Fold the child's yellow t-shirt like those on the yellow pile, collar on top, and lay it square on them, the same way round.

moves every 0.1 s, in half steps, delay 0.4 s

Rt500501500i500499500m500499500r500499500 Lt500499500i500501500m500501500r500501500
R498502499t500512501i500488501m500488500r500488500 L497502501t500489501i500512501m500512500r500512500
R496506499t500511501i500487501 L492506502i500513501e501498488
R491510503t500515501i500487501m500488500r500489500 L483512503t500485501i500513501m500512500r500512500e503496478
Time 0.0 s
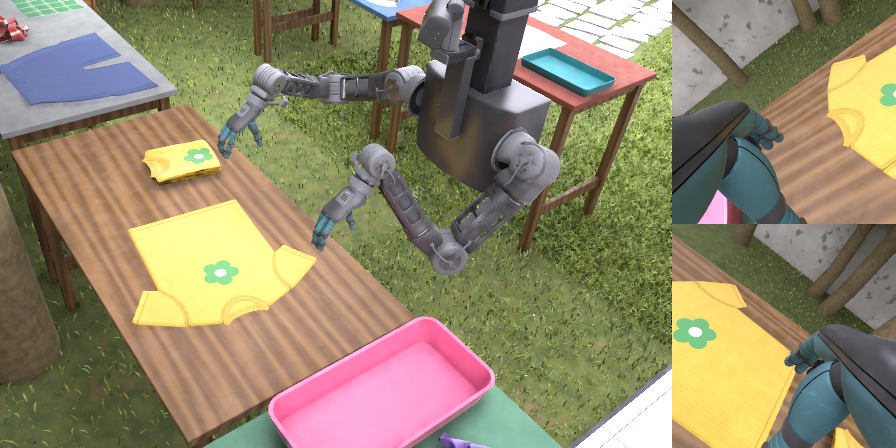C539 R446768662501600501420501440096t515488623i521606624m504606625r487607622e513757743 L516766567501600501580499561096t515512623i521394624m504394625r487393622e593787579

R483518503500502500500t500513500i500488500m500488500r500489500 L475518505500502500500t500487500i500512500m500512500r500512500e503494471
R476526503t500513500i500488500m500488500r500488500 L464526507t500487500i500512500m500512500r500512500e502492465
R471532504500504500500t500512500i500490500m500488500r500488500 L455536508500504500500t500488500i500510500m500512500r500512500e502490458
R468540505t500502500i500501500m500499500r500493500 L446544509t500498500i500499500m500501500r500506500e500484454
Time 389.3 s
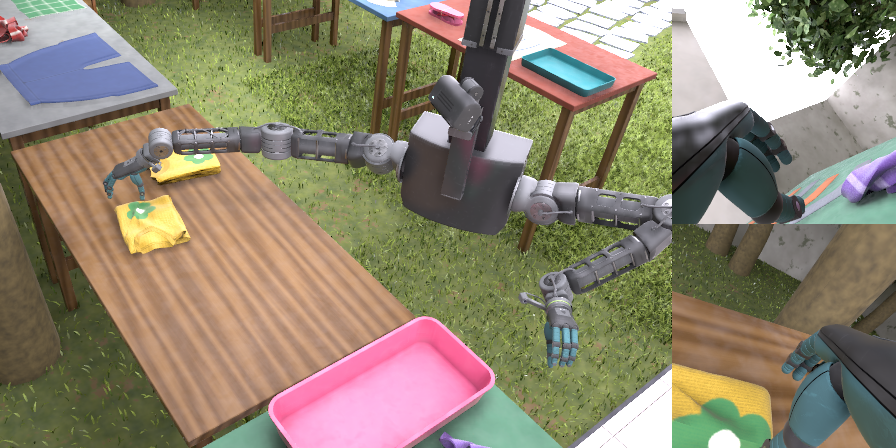C539 R353816658490599499401490487082t515498625i521595626m504595625r488595622e470770681 L648793494486556418509583555035t515479625i521428625m504428625r488428622e733746577

R542488485501462496500
R543490483501462496500
R543492486501462498500
R542494485501462498500
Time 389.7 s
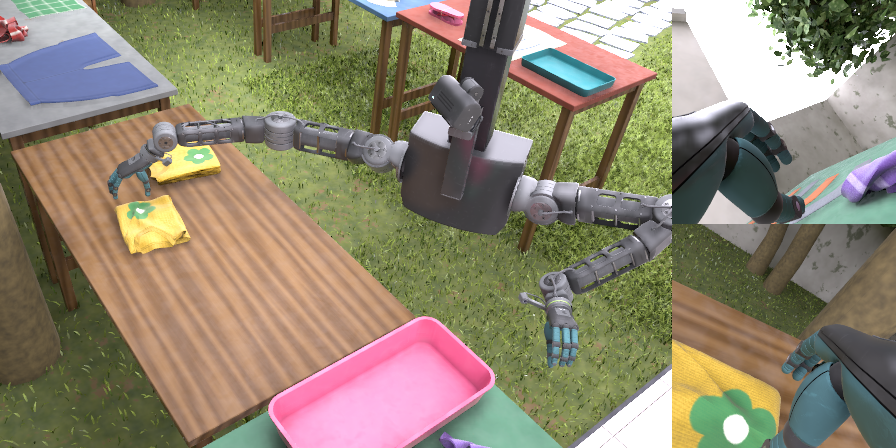C539 R358813656491600498407491464082t515498625i521595626m504595625r488595622e472765689 L648793494486556418509583555035t515479625i521428625m504428625r488428622e733746577

R538494487501462498500
R535496488501462496500
R530502492501464496500
R525510493502466497500
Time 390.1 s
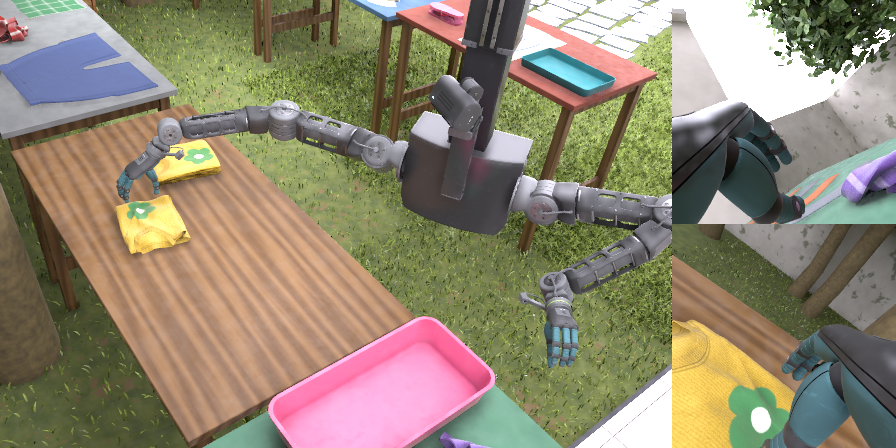C539 R367811653494600497420493440082t515498625i521595626m504595625r488595622e474759695 L648793494486556418509583555035t515479625i521428625m504428625r488428622e733746577

R523518494503466499500
R522524496503466499500
R517530497504468498500
R509530497502470497500
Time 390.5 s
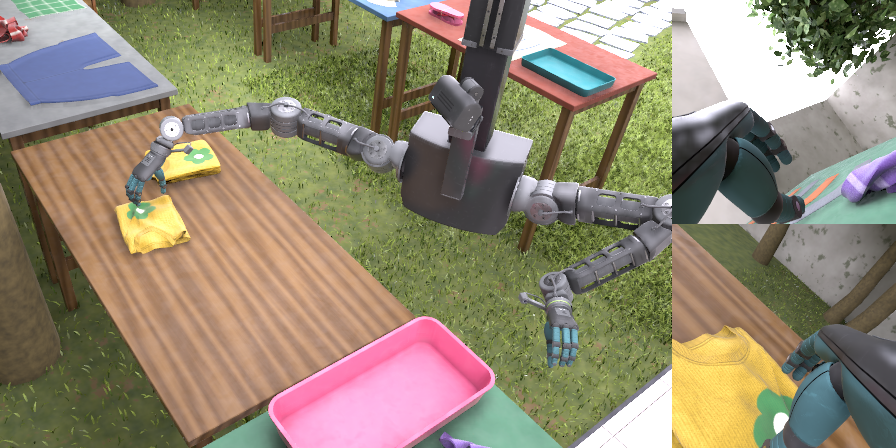C539 R374810651496600496437494423082t515498625i521595626m504595625r488595622e475759696 L648793494486556418509583555035t515479625i521428625m504428625r488428622e733746577

R506530499501480498500
R503530499
R501530503
R499530502
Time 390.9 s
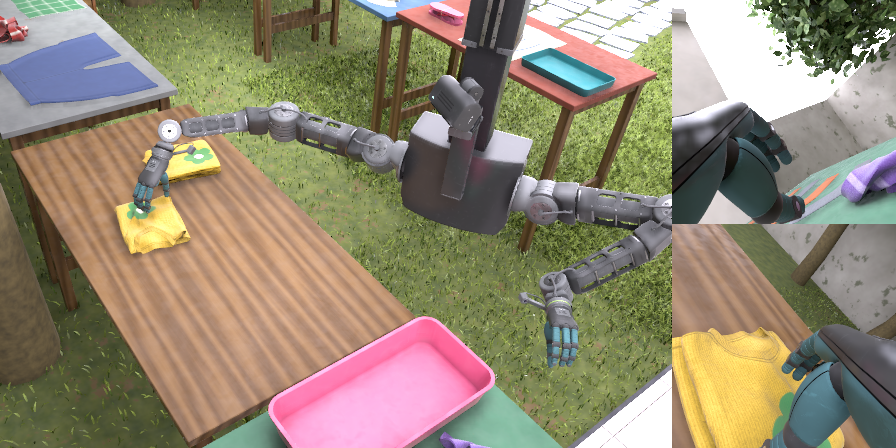C539 R379814650498600497460497409082t515498625i521595626m504595625r488595622e473762693 L648793494486556418509583555035t515479625i521428625m504428625r488428622e733746577

R500528500
R500526500
R500522500
R500520500
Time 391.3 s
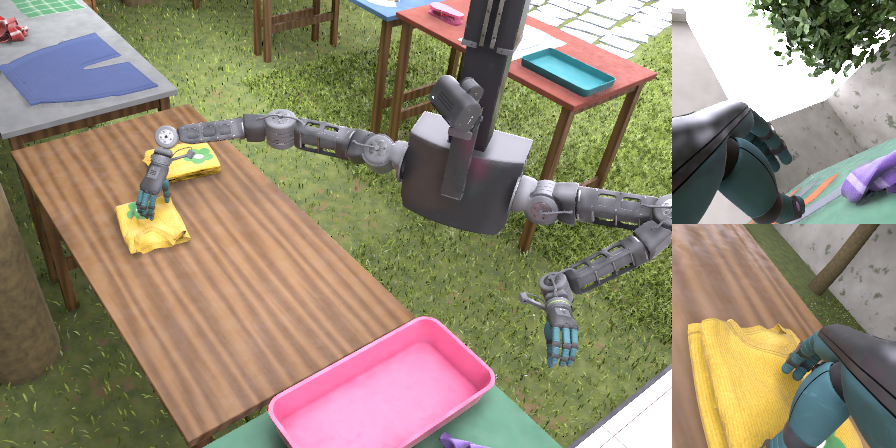C539 R380820649499600497468497405082t515498625i521595626m504595625r488595622e472766690 L648793494486556418509583555035t515479625i521428625m504428625r488428622e733746577

R500514500
R500510500
hold
hold
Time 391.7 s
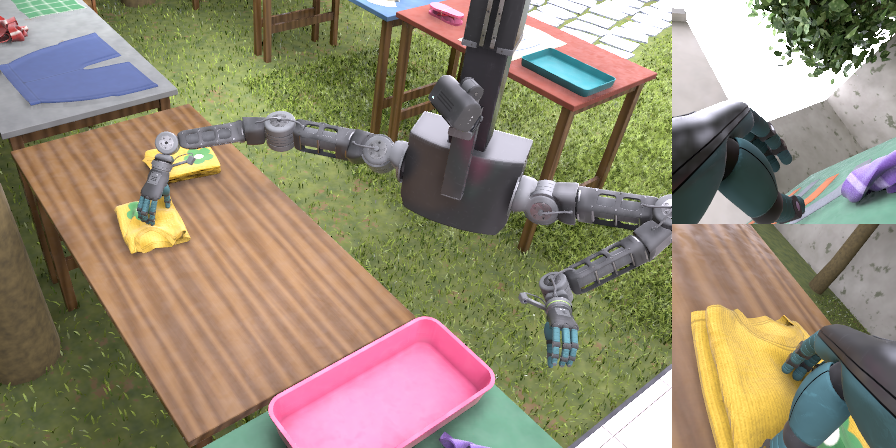C539 R380826649499600497468497405082t515498625i521595626m504595625r488595622e472767689 L648793494486556418509583555035t515479625i521428625m504428625r488428622e733746577

hold
hold
hold
hold
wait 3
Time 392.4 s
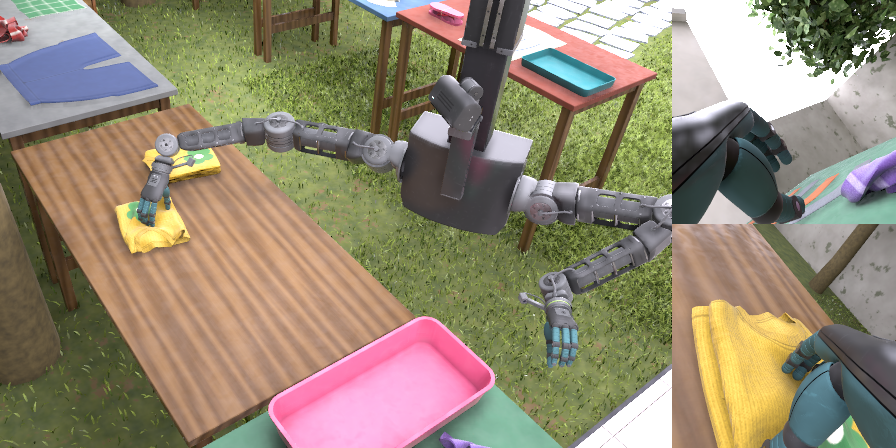C539 R379827649499600497468497405083t515497624i521595626m504595625r488595622e472768689 L648793494486556418509583555035t515479625i521428625m504428625r488428622e733746577

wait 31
R500508500500504500500
R499508502500508500500
R498506503500514500500
R497506505500520500500
R497506505500528500500
R495506507500530500500
R495506504498532499500
R493506503498532499500
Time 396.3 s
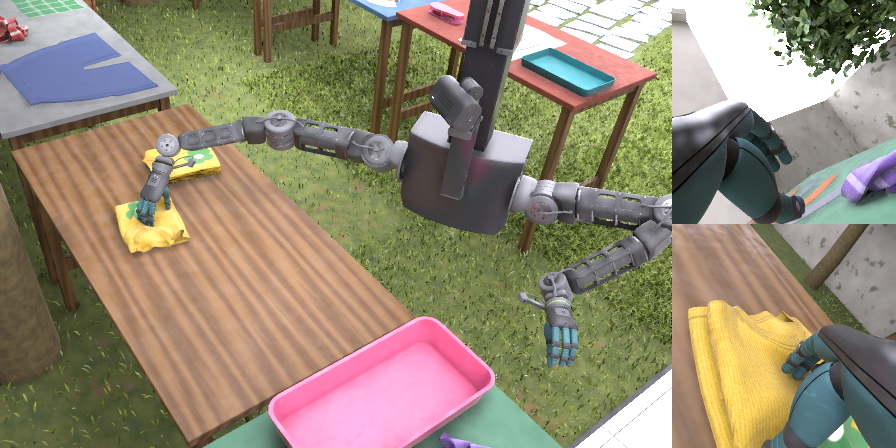C539 R379827649499600498464497407083t515497624i521595626m504595625r488595622e472766690 L648793494486556418509583555035t515479625i521428625m504428625r488428622e733746577

R494506501500532500500
R494506501500530500500
R494506501500530500500
R494506501500532500500
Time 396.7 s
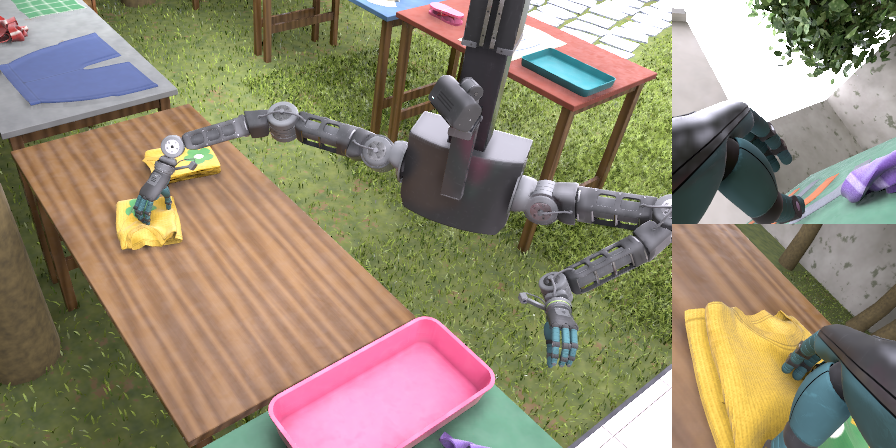C539 R378827651498600498445497416083t514498624i521595626m504595625r488595622e474761695 L648793494486556418509583555035t515479625i521428625m504428625r488428622e733746577

R494506498500532500500
R492506497497532501500
R492504497497530501500
R494506498500526500500
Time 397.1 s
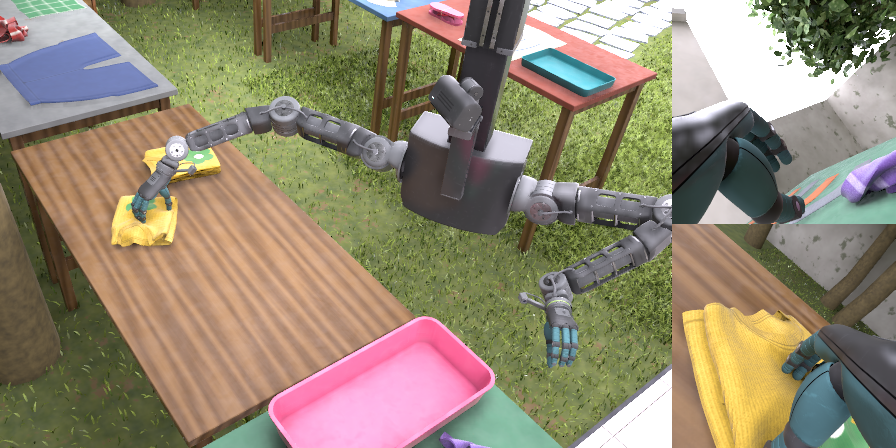C539 R376827651498600499429498430083t513497624i521595626m505595625r488595622e475758697 L648793494486556418509583555035t515479625i521428625m504428625r488428622e733746577

R498506496500518500500
R498506496500512500500
hold
R501506498
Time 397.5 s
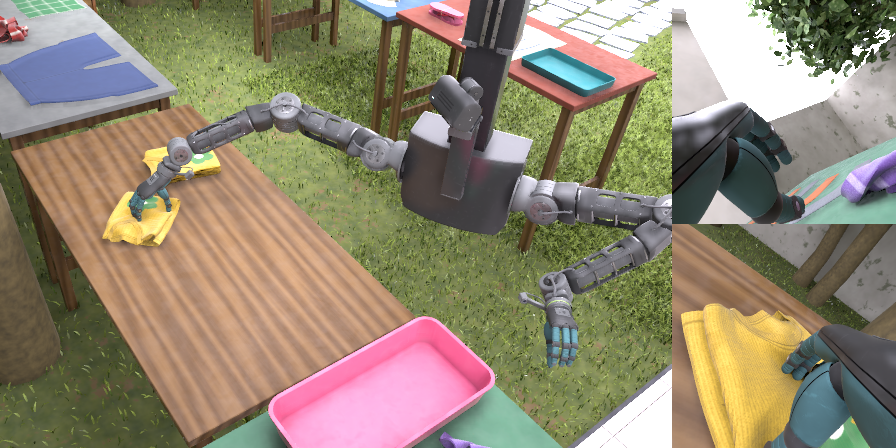C539 R374827651498600498415497447084t513496624i521594626m505595625r488595622e476754697 L648793494486556418509583555035t515479625i521428625m504428625r488428622e733746577

hold
hold
hold
hold
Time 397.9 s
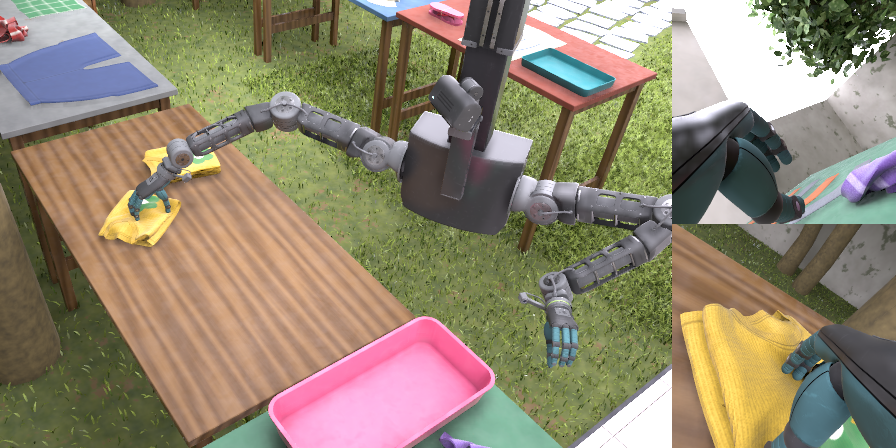C539 R373827651498600499411498455084t513496624i521594626m505595625r488595622e475753696 L648793494486556418509583555035t515479625i521428625m504428625r488428622e733746577

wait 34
R501506498498504499500e499508502
R499506497499508497500
R498506496501516498500
R495506497500522500500
R493504495500526500500
R492504497500530500500
R492506497500532500500
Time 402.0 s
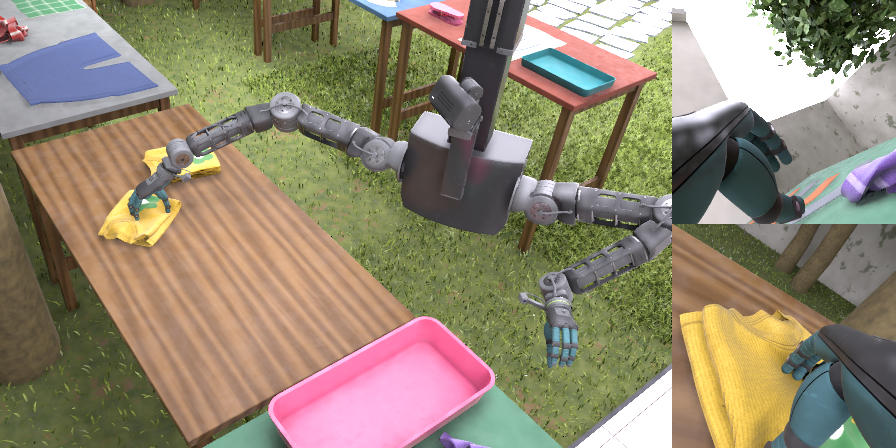C539 R373827651498600499409498458083t513496624i521594626m505595625r488595622e475754696 L648793494486556418509583555035t515479625i521428625m504428625r488428622e733746577

R492506494500532500500
R490506493498532499500
R489506495500532500500
R489506495500532500500
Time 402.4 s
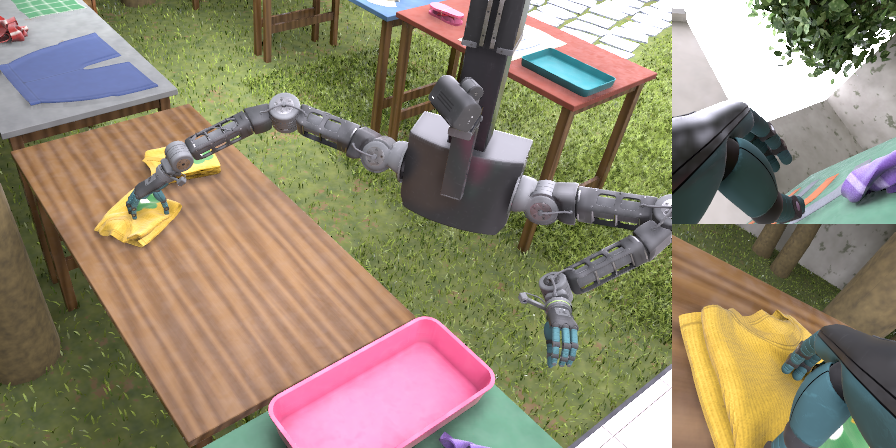C539 R372827651498600500404498474083t513496624i521594626m505595625r488595622e475754694 L648793494486556418509583555035t515479625i521428625m504428625r488428622e733746577

R489506495500532500500
R487504494500532500500
R486504495500532500500
R485506497500534500500
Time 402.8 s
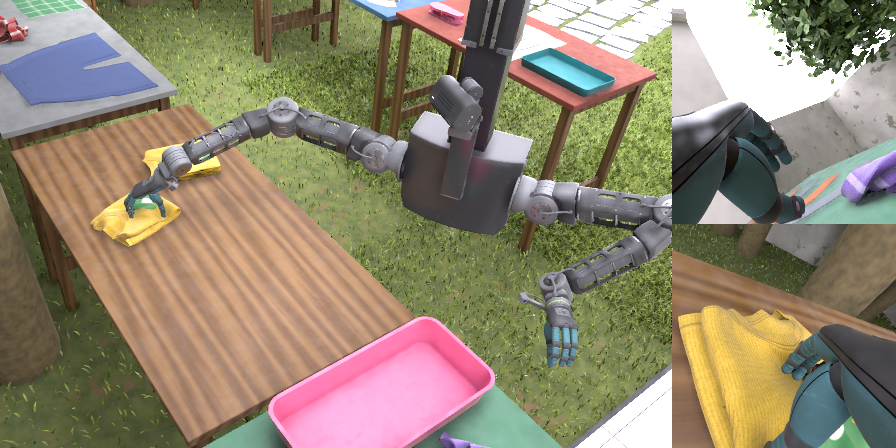C539 R369827650498600500400498496083t513496624i521594626m505595625r488595622e473757692 L648793494486556418509583555035t515479625i521428625m504428625r488428622e733746577

R485506497500534500500
R486506495500530500500
R489506495500526500500
R492506497500518500500
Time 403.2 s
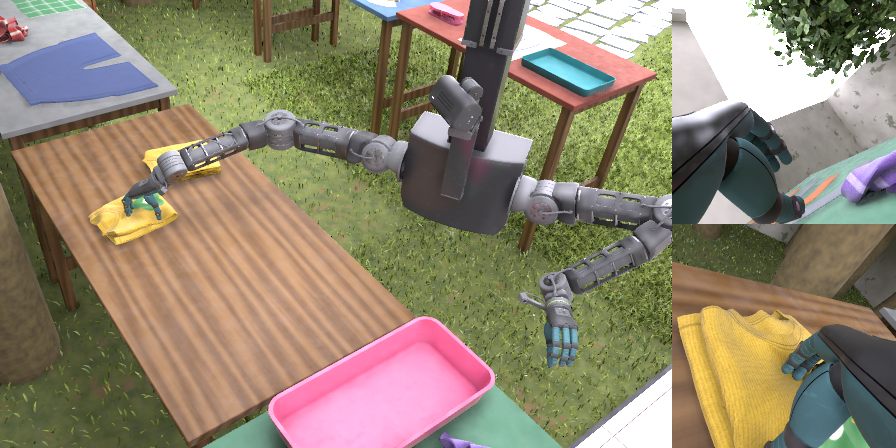C539 R367827649498600500402498517083t513497624i521594626m505595625r488595622e472768688 L648793494486556418509583555035t515479625i521428625m504428625r488428622e733746577

R497506498500512500500
hold
hold
hold
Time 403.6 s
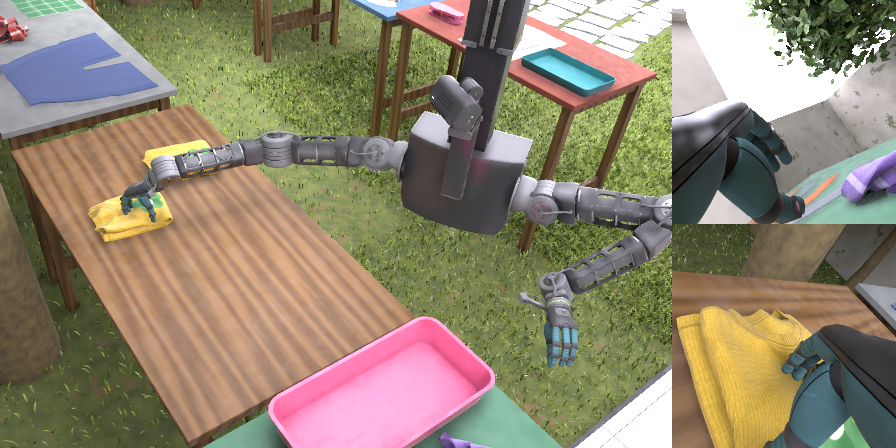C539 R364827648499600500407499537083t513497624i521594626m505594625r488595622e470779679 L648793494486556418509583555035t515479625i521428625m504428625r488428622e733746577

hold
hold
hold
hold
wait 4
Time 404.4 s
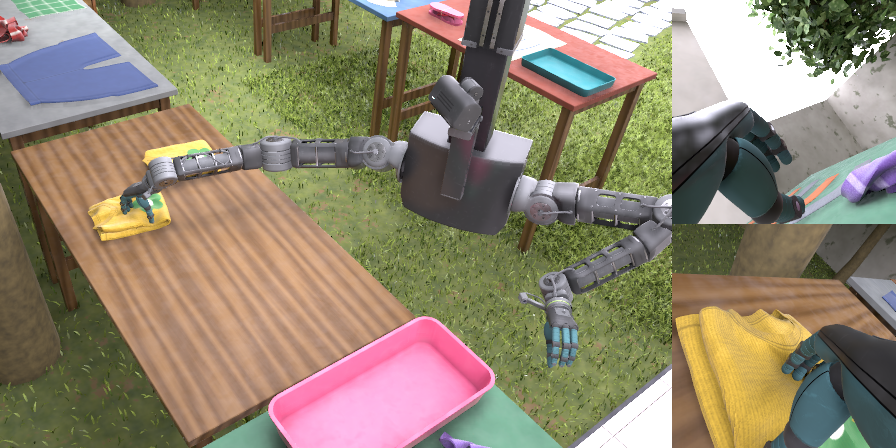C539 R363827648498600501409498542083t513497624i521594626m505594625r488595622e470780676 L648793494486556418509583555035t515479625i521428625m504428625r488428622e733746577

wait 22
R499504494
R497504491
R495506487
R492506483
R494506481
R497504483 L501500498
R501504488
hold
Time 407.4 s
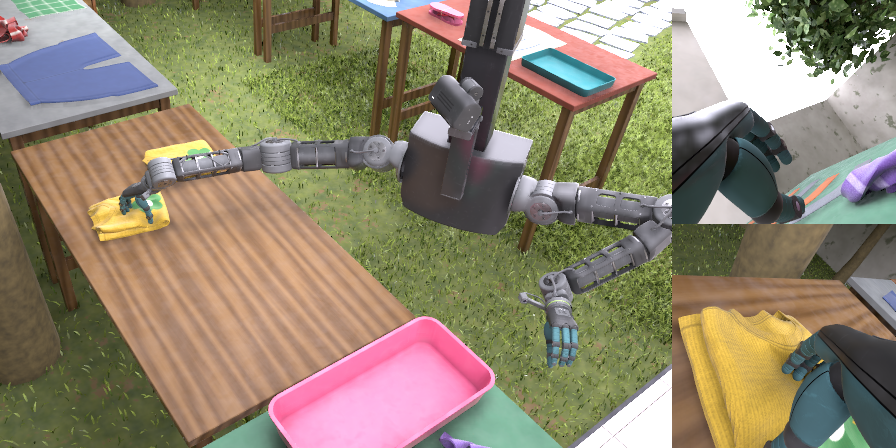C539 R362827647499600501409499542083t513497624i521594626m504594625r488595622e470780673 L648793494486556418509583555035t515479625i521428625m504428625r488428622e733746577

hold
hold
hold
R499502497
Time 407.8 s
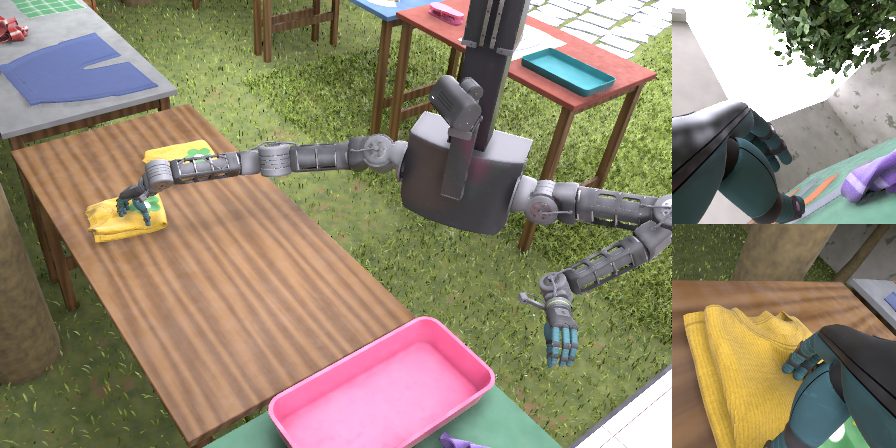C539 R361827644499600501409499542083t513497624i521595626m504595625r488595622e469781669 L648793494486556418509583555035t515479625i521428625m504428625r488428622e733746577

R501498498502500501500
R502490497501498503500
R503482499501496503500
R502470501502494504500
R503464502501492506500
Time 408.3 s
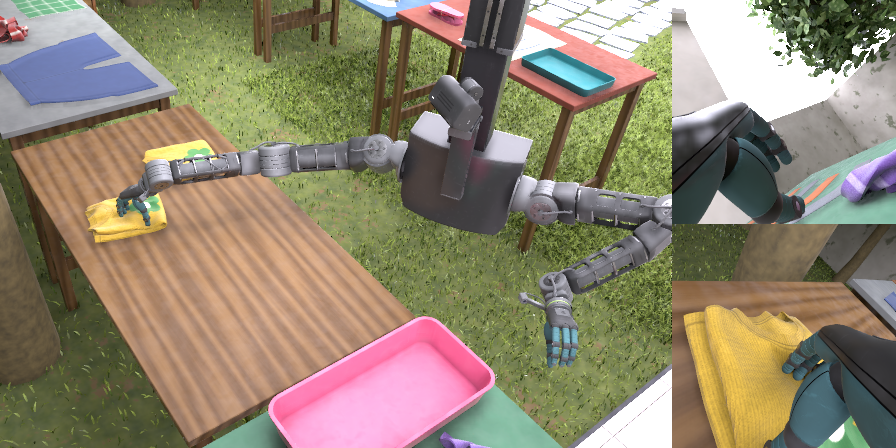C539 R361827644499600501409498542083t513498624i521595626m504595625r488595622e469781669 L648793494486556418509583555035t515479625i521428625m504428625r488428622e733746577

R505462503501490506500
R508464510503488507500
R508464520502484511500
R510462531503478514500
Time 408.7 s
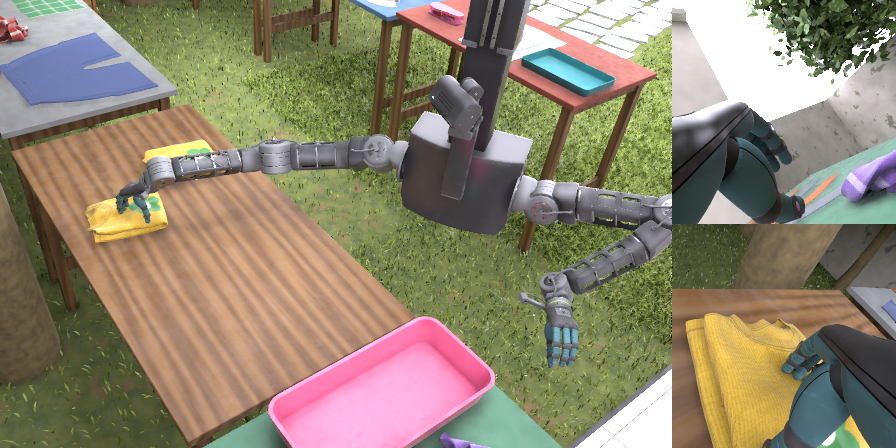C539 R362823644496600502408496539082t515498625i521595626m504595625r488595622e469780672 L648793494486556418509583555035t515479625i521428625m504428625r488428622e733746577

R514462539503476514500e523360576
R516466547502476511500e532360556
R515476559500476510500e538382543
R516482565502476511500e539412539
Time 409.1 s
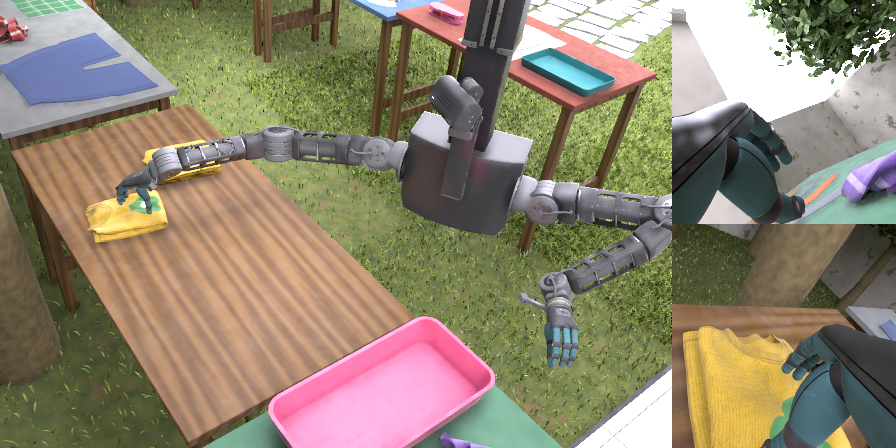C539 R363815647489599503405489529082t515498625i521595626m504595625r488595622e470774683 L648793494486556418509583555035t515479625i521428625m504428625r488428622e733746577

R519490561501476513500
R517496556501474513500
R519502550499472512500
R519502547499472512500
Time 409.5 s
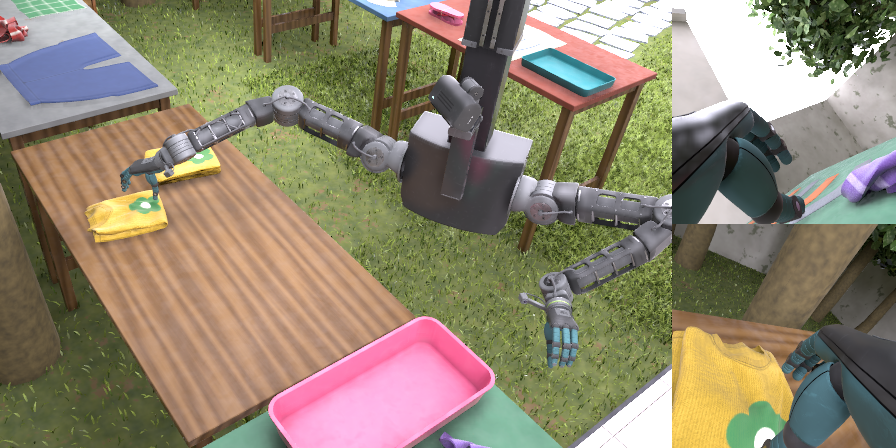C539 R365809657480598502403480512082t515498625i521595626m504595625r488595622e476748695 L648793494486556418509583555035t515479625i521428625m504428625r488428622e733746577

R518506544498474511500
R518508541498478511500
R515510535499482509500
R512510525498484506500
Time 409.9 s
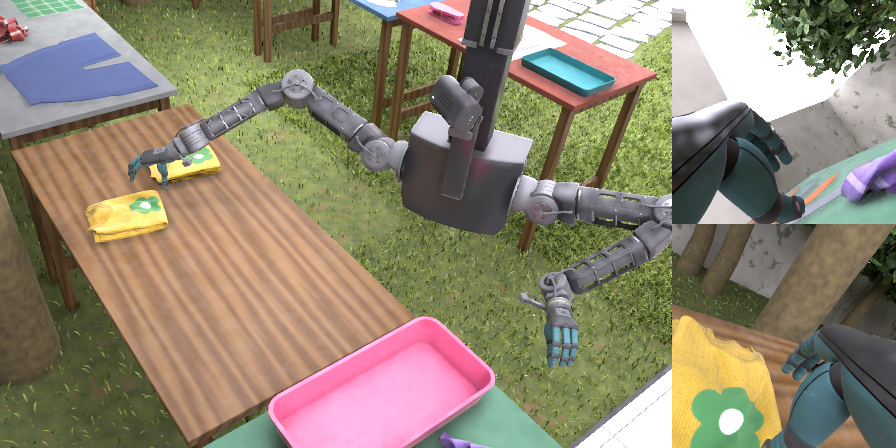C539 R369808668471596498405471494082t515498625i521595626m504595625r488595622e484737702 L648793494486556418509583555035t515479625i521428625m504428625r488428622e733746577

R509508516499490504500
R505504511501494503500
hold
hold
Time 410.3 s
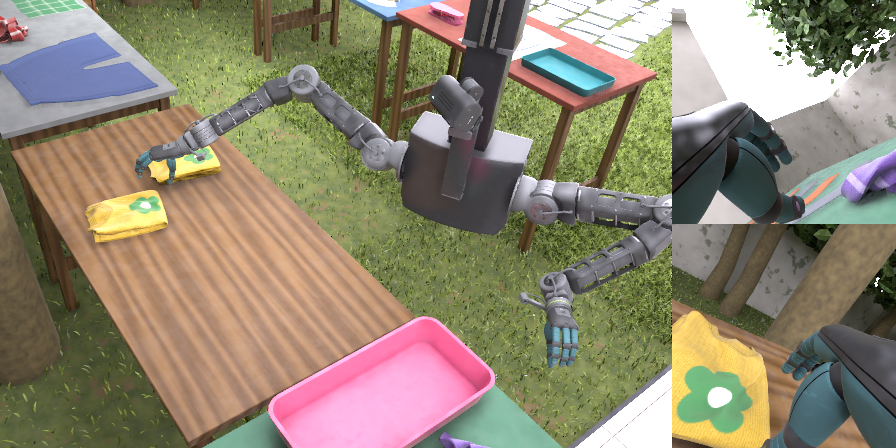C539 R372810676465593492409464480082t515498625i521595626m504595625r488595622e489735709 L648793494486556418509583555035t515479625i521428625m504428625r488428622e733746577

hold
R500500500
hold
R500502500t500511500i500490500m500488500r500488500
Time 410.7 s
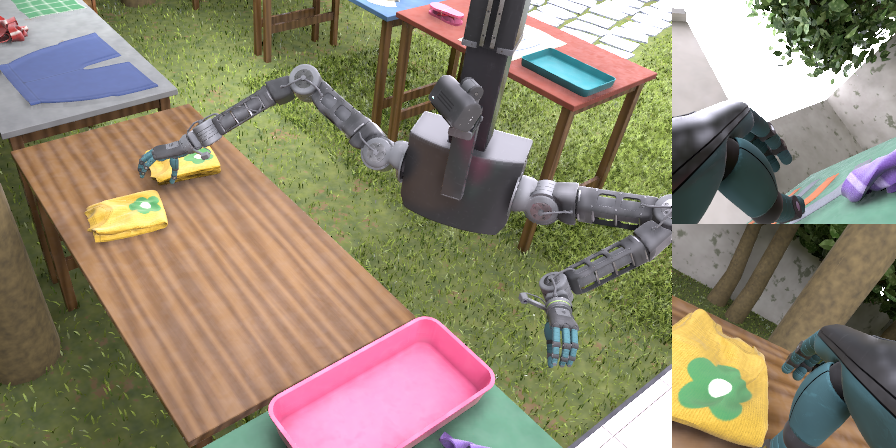C539 R373811677464593491410463476082t515498625i521595626m504595625r488595622e490735710 L648793494486556418509583555035t515479625i521428625m504428625r488428622e733746577

R498502499500498500500
R494504498501496498500t500511500i500490500m500488500r500488500
R491506499501496496500t500510500i500490500m500490500r500494500
R488510496501494496500t500510500i500491500m500495500r500495500
R486514495501492496500t500503500i500496500m500495500r500495500
R489520495502490494500t500502500i500497500
